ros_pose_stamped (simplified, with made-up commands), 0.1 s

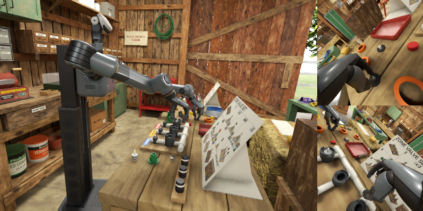R 540 -300 135, 0 0 -100, 98 17 0, 22, tips 16 19 123, 26 73 125, 6 44 74, -13 40 66. L 734 131 22, -1 1 -100, -83 56 1, 0, tips 15 -35 123, 24 -57 125, 6 -44 70, -13 -40 63. Base. Camera 412 -1170 431, 2 97 -25, 100 -1 4
right_pose: {position: {x: 0.5398, y: -0.3003, z: 0.1348}, orientation: {x: 0.642, y: 0.766, z: 0.000, w: 0.002}}
right_gripper: {position: 0.0223}
right_thumb: {thumb_x: 0.0162, thumb_y: 0.0194, thumb_z: 0.1233}
right_index: {index_x: 0.0259, index_y: 0.0729, index_z: 0.1246}
right_middle: {middle_x: 0.0056, middle_y: 0.0435, middle_z: 0.0744}
right_ring: {ring_x: -0.0131, ring_y: 0.0403, ring_z: 0.0662}
left_pose: {position: {x: 0.7336, y: 0.1306, z: 0.0217}, orientation: {x: -0.468, y: 0.884, z: 0.008, w: 0.001}}
left_gripper: {position: 0.0000}
left_thumb: {thumb_x: 0.0151, thumb_y: -0.0346, thumb_z: 0.1226}
left_index: {index_x: 0.0244, index_y: -0.0566, index_z: 0.1246}
left_middle: {middle_x: 0.0056, middle_y: -0.0437, middle_z: 0.0704}
left_ring: {ring_x: -0.0132, ring_y: -0.0402, ring_z: 0.0626}
base: {forward: 0.0000, left: 0.0000, turn_left: 0.000}

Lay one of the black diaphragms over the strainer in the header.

right_gripper: {position: 0.0227}
right_thumb: {thumb_x: 0.0163, thumb_y: 0.0194, thumb_z: 0.1233}
right_index: {index_x: 0.0256, index_y: 0.0734, index_z: 0.1243}
right_middle: {middle_x: 0.0056, middle_y: 0.0440, middle_z: 0.0739}
right_ring: {ring_x: -0.0133, ring_y: 0.0399, ring_z: 0.0662}
left_pose: {position: {x: 0.7310, y: 0.1262, z: 0.0377}, orientation: {x: -0.468, y: 0.884, z: 0.008, w: 0.001}}
left_thumb: {thumb_x: 0.0176, thumb_y: -0.0435, thumb_z: 0.1199}
left_index: {index_x: 0.0233, index_y: -0.0464, index_z: 0.1214}
left_middle: {middle_x: 0.0056, middle_y: -0.0437, middle_z: 0.0680}
left_ring: {ring_x: -0.0132, ring_y: -0.0402, ring_z: 0.0602}
base: {forward: 0.0001, left: 0.0000, turn_left: 0.000}
